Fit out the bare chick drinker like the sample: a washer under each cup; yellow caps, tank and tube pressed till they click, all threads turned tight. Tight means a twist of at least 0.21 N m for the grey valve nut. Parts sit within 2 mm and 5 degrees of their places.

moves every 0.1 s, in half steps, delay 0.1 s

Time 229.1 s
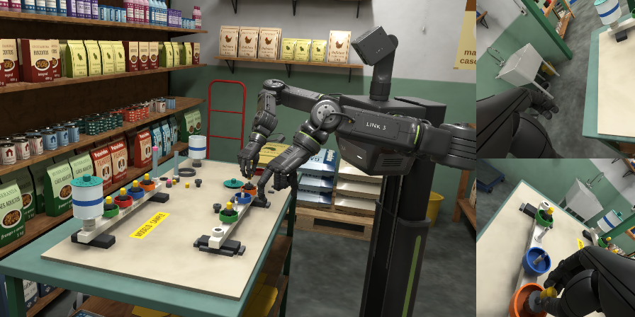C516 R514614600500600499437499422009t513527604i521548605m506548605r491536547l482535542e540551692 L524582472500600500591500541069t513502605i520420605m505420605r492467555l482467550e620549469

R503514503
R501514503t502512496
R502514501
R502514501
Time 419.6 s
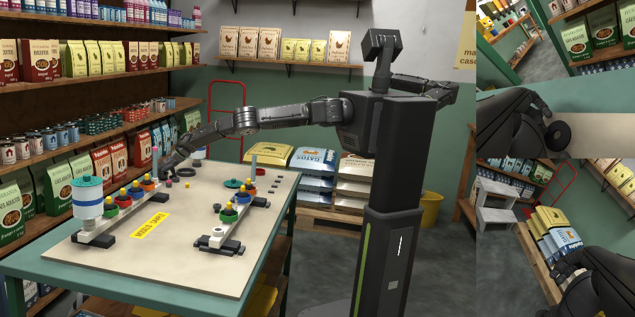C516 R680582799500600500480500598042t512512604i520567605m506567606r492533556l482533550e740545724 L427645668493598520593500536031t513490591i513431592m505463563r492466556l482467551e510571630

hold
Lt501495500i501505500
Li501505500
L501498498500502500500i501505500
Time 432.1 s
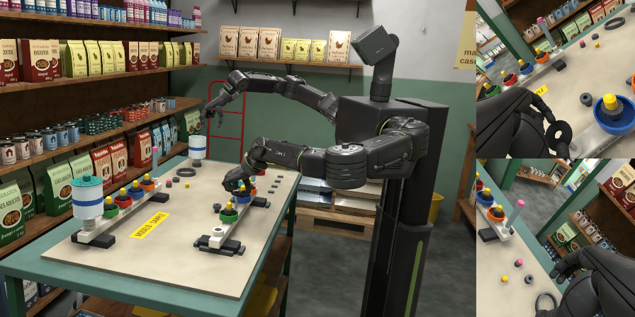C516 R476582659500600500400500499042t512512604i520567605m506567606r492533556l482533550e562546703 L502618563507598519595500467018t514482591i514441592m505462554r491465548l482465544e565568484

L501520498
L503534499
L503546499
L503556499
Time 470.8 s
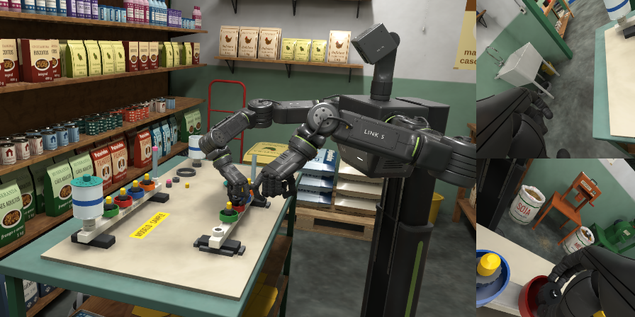C516 R503623562499600500583501444027t513518605i520558605m505558605r491534555l482533550e523563633 L520582462500600501591499540028t513489590i513433592m505463562r491466555l482467550e615554458

R503498503500508500500i500496500m500496500
R502498501500544500500i500496500m500496500
R501498503500586500500i500496500m500496500e499480575
R499498502499620502500i500496500m500495500
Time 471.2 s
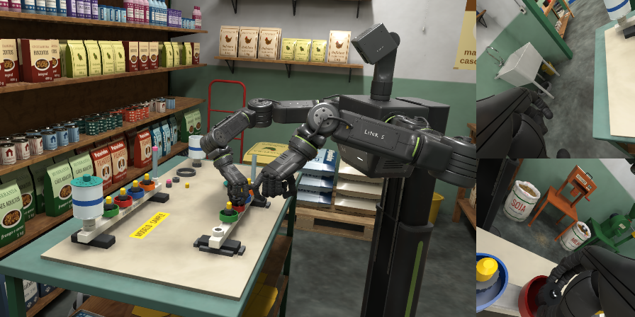C516 R503623562499600501571502430024t513517605i520554605m505553605r491534555l482533550e523563638 L520582462500600501591499540028t513489590i513432592m505463562r491466555l482467550e615554458

R500498504497636501500i500501500m500495500e507434586
R501496503496634500500t500507499i499498499m500498499
R502498501496630500500t501516497i499494498m500494497r500500498l500500498
R502496501494606500500t502523494i499489497m500490495l501500498e525354458
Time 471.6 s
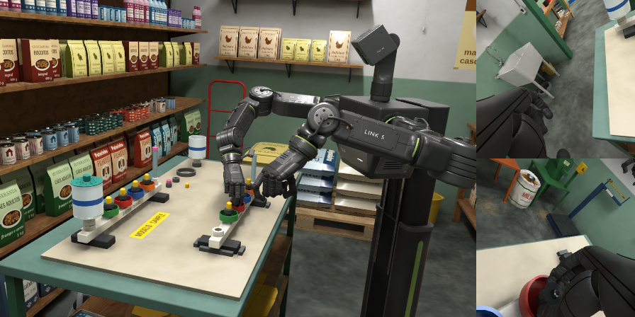C516 R503623562499600502505503400021t513519604i520553605m505553606r491534555l482533549e524550648 L521582462500600501591499540028t513489590i513433592m505463562r491466555l482467550e615555458

R502496501494576500500t502522493m499489495r500500497l501500498
R503496503496550499500t503524493i498490497m499488495l501500498
R502496505500538500500r500500498e531418424
R502496505500534500500r500500498l500500498e521452452
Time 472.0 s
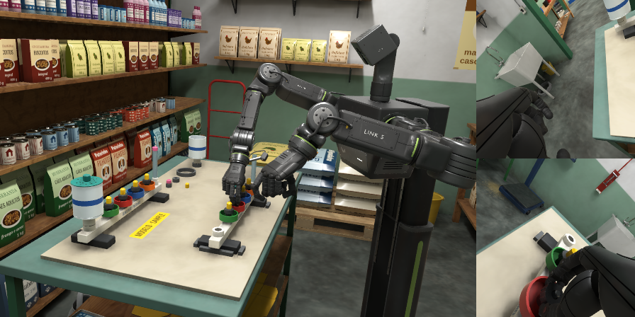C516 R503623562500600500469500405019t512520605i520551605m505553606r492534552l483533547e529530637 L520582462500600501591499540028t513489590i513433592m505463562r491466555l482467550e615555459

R503498503500532500500m500487494r500500498
R501498503498532499500t502516496i499493498m500490496r500500498l500500498
R500498504497532501500t503517495i499492497r500500498e480548546
R501496503499532502500t504520494i499491497m499488495r500501498l500501498e481550538
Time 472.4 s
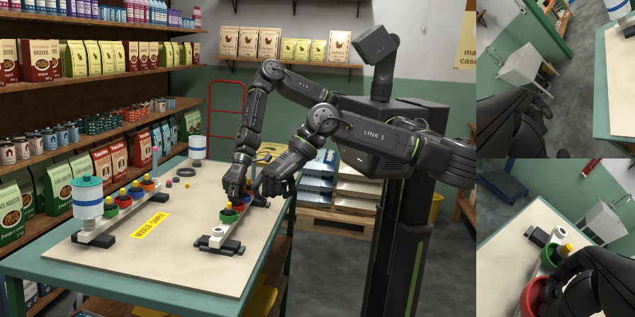C516 R503623562500600500453500412019t512520605i520552605m506553606r492534550l482533545e528531639 L520582462500600501591499540028t513489590i513432592m505463562r491466555l482467550e615555459

R501498503500548500500t504523493i498489496m499486494r500501498e480560535
R501498503500580500500t503520494i498490497m499488495
R500498504500614500500t503517495i498492497m500489495r500501499l500501499
R500496504499634502500t503519494i498491496m500488494e489536444
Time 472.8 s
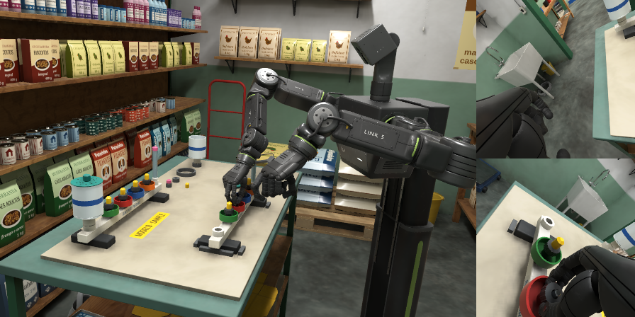C516 R502623562500600501424501435019t513521605i520552605m505553606r492535548l482534543e525540642 L520582462500600501591499540028t513489590i513433592m505463562r491466555l482467550e615554458

R500496504499642504500t503521493i498489496m499487494e496522417
R502496505499644504500t503522493r500501499e506502389
R504498506499646502500e524476366
R504496506499646502500e534472361
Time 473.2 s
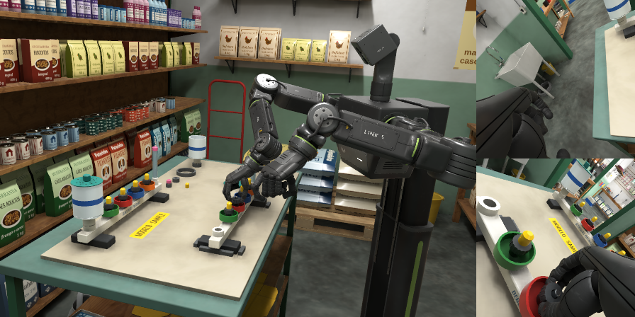C516 R502623562500600500402500518019t513521604i520552605m504553606r492536547l482535542e526541627 L520582462500600501591499540028t513489590i513433592m505463562r491466555l482467550e615555458

R504496506501632503500e538480373
R505496504502604501500e536486402
R506496502502576501500e531490424
R506496502500558500500e528492440
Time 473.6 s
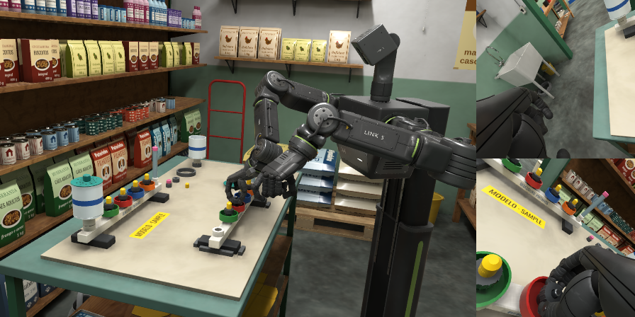C516 R502623563499600500424499565019t514521604i520552605m504553606r492536547l482535542e531538610 L520582462500600501591499540028t513489590i513433592m505463562r491466555l482467550e615555458

R505496504500552500500e527494446
R505496504500550500500t501522493i498488496m501487494e528494451
R504496501500542500500t499516496i499491497m501490496e525496458
R504496501t499515496
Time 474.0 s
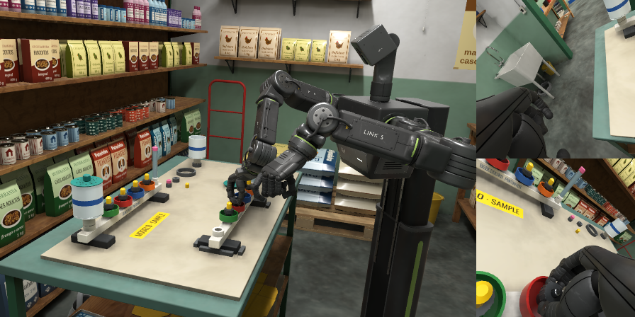C516 R502623563499600500445499584019t513521605i520552605m505553606r492536547l482535542e535536602 L520582462500600501591499540028t513489590i513433592m505463562r491466555l482467550e615555459

Rt500518495i498490497m499489495
Rt501520494i498489496m499488494
Rt502522493i498488496m499486494
hold
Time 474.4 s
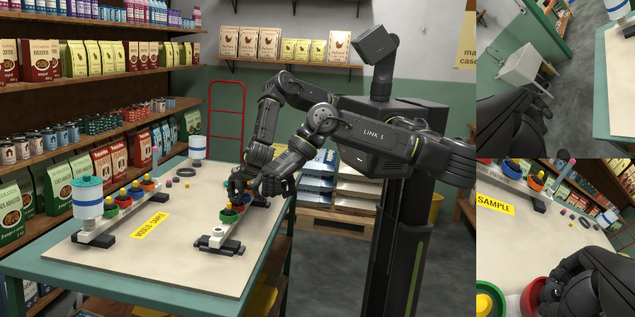C516 R502623563499600500450499586019t512521604i521551605m504553606r492536547l482535542e536536601 L520582462500600501591499540028t513489590i513433592m505463562r491466555l482467550e615555459

Rt502518495i498491497m500489496
R506496502499500497500t500507499i499497499m500496499
R505494504499494497500t500499500i500501500m500500499
R505496504500460496500t500499500i500501500m500501500e483498534
R503496503499416497500t500498500i500501500m500501500e463506569
R502498501498382499500t500498500i500501500m500502500e455502599
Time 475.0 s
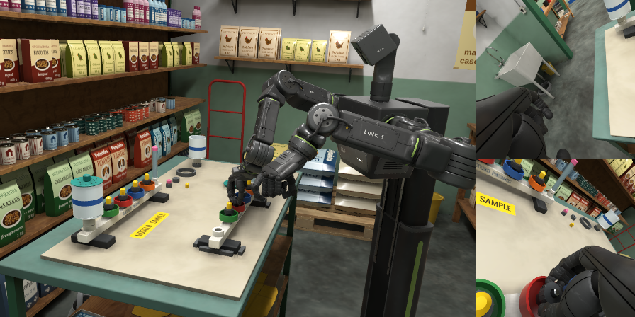C516 R502622563501600500441500581023t513519605i521554606m505555607r492536547l482535542e534536605 L520582462500600501591499540028t513489590i513433592m505463562r491466555l482467550e615555458

R500498500497364501500t500495499i500505499m500506499r500500501l500500501
R503498499498358499500t500494500i499510499m500508499r500499503l500499503e461512618
R503498497498356499500t500497500i499508500l501498503e459538641
R503498499498356499500t500501500i499504500r500498505l500499503
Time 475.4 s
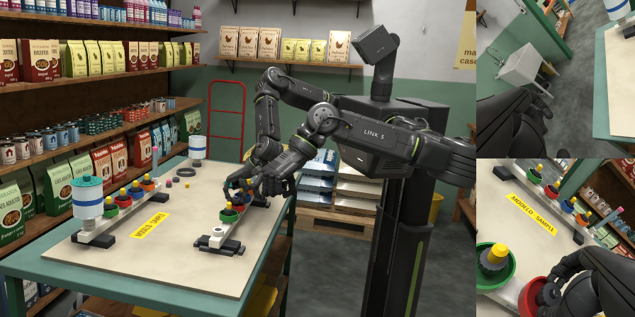C516 R502622563501600501402501521035t513514604i520562605m505562606r492535549l482534544e527537624 L520582462500600501591499540028t513489590i513433592m505463562r491466555l482467550e615555458

R502498501497356501500t500502500r500500503
R503498503497356501500r500500503l500500502
R505498504497358501500m501500500r500500502e498516587
R503498503497372501500e500516566
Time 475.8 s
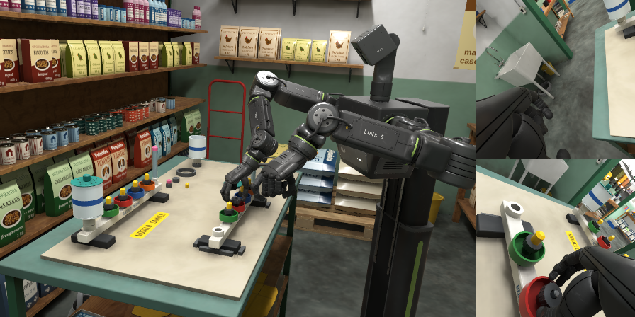C516 R502623562501600501417502444036t513515605i520563605m505564606r492535553l482533547e525540642 L520582462500600501591499540028t513489590i513433592m505463562r491466555l482467550e615555459

R501498503496388500500r500500502l500500501
R499498502496404500500l500500501
R496496499496408500500r500499501l501500502
R499496497496404500500
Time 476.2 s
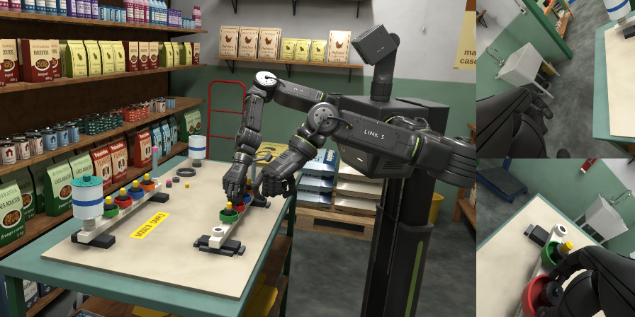C516 R503623563501600502466502406036t513515605i520563605m506564606r492534555l482533548e525543648 L520582462500600501591499540028t513489590i513433592m505463562r491466555l482467550e615555459

R502498501496392499500
R504498506496378499500e488610482
R505498504496366499500
R506498502496360499500
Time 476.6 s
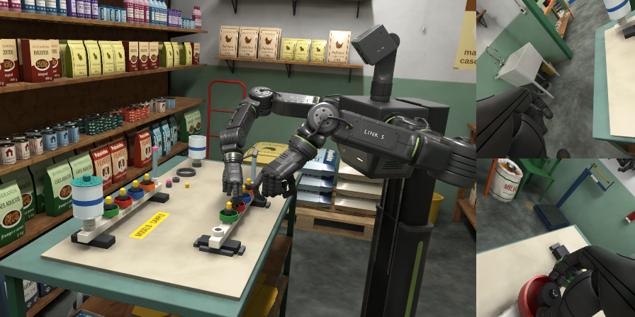C516 R502623563500600502524502403036t513515605i520563605m506564606r492533555l483533550e523560648 L520582462500600501591499540028t513489590i513433592m505463562r491466555l482467550e615555458

R506498500496364499500e497532385
R506498500496400499500
R506496502498442499500
hold
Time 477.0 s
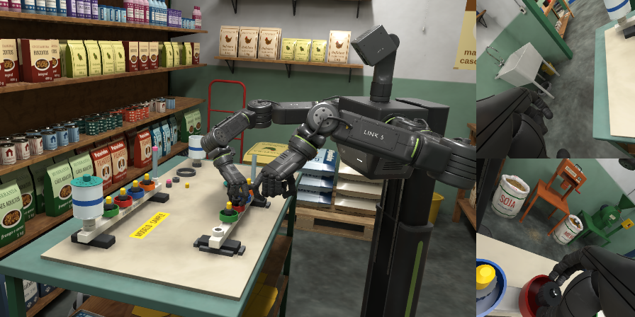C516 R503622562501600500580499440036t513515605i520563605m506564606r492533555l483533550e523565634 L520582462500600501591499540028t513489590i513433592m505463562r491466555l482467550e615555458

hold
hold
hold
Rt500505500i500495500m500494500
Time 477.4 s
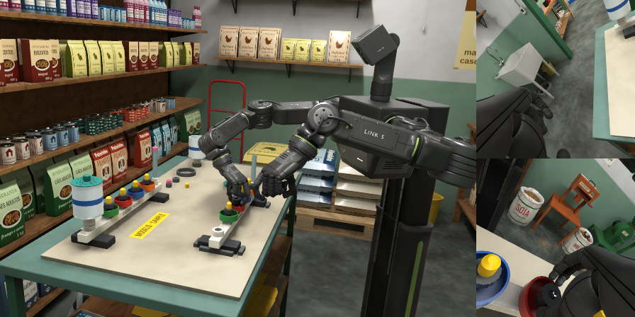C516 R503622562501600500583499444036t513515605i520563605m506564606r492533555l483533550e523564633 L520582462500600501591499540028t513489590i513432592m505463562r491466555l482467550e615555458

R501500503501500503500
Rt500505500i500495500m500494500
R503500503499502502500t500499500i500495500m500494500
Ri500495500m500494500
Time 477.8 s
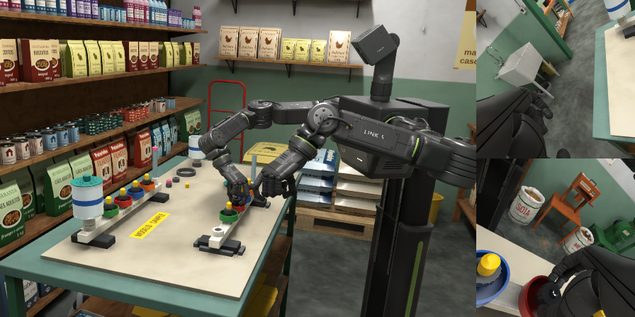C516 R503622562500600500583500444026t513519605i520558605m506557606r492533555l483533550e523564633 L520582462500600501591499540028t513489590i513432592m505463562r491466555l482467550e615555458

R504498501500510500500t500499500i500495500m500494500
R501498503500544500500i500495500m500499499e498488538
R499498502499586502500i500495500
R499500504499620502500t500503500i500499500m500498499e503456593 Le496500500
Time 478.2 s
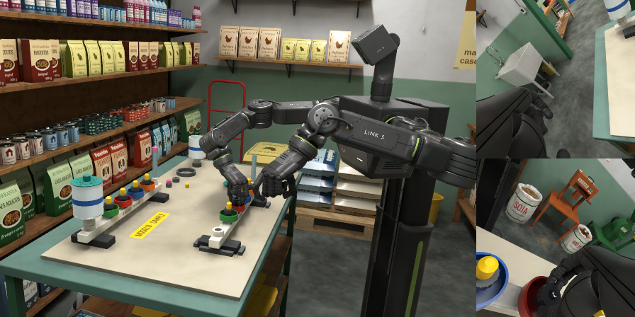C516 R503622562500600501576501435024t512517605i520553606m506553606r492533555l483533550e523563638 L520582462500600501591499540028t513489590i513433592m505463562r491466555l482467550e615555459

R500498504497636501500t501511498i499496498m499493498
R501498503496634500500t502519495i498491496m499489496r500500498l500500498e511406554
R500498500496628500500t502523493i498488496m499486495
R502496501496606499500m499486494r500500497l500500498
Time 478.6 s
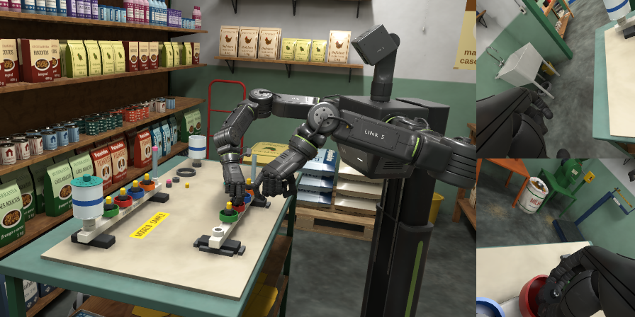C516 R503623562499600502514502401020t513520604i520552605m505553605r492533554l482533549e524549648 L521582462500600501591499540028t513489590i513432592m505463562r491466555l482467550e615555458

R502496501496578499500l500500498
R503496503496552499500m500488495r500500498
R502496505498538499500t502519494i499493497m500490495r500500498l500500498e531416426
R504498506500534500500t502522493i499492497m500489495r500500498e519454456
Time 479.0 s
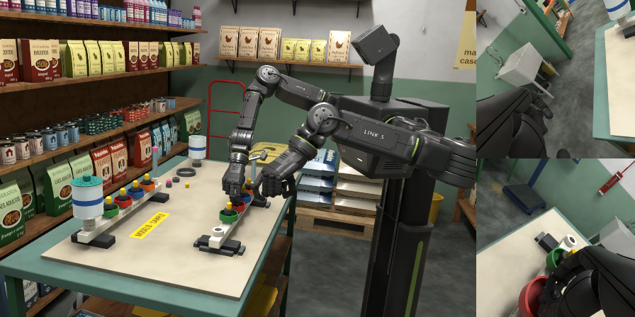C516 R503623562500600501471500404019t512520605i520551605m505552606r492533551l482533546e529530637 L520582462500600501591499540028t513489590i513433592m505463562r491466555l482467550e615555459

R504498506500532500500t502519494i499492497m499489495r500500498l500501498
R503496503498534499500t501515496i498493498m499490496r500500498
R501496503497534501500t503517496m499488495r500501498l500501498e479550548
R501496503497536501500t503520494i498491497m499486494e481552538
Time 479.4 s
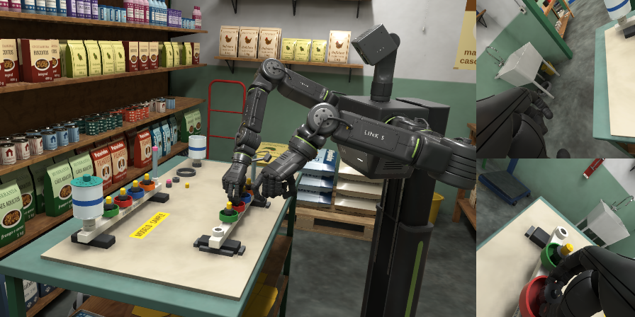C516 R503623562500600501455501411019t511521604i520552605m505553606r492533549l482534544e528531639 L520582462500600501591499540028t513489590i513432592m505463562r491466555l482467550e615555458

R501498503500558500500t503521493i498489496l500501499e481562533
R500498504500592500500t502518494i499490496m500487494r499501499
R499496504500622500500t503520493i498490496m500486493e486548471
R500496504499638502500
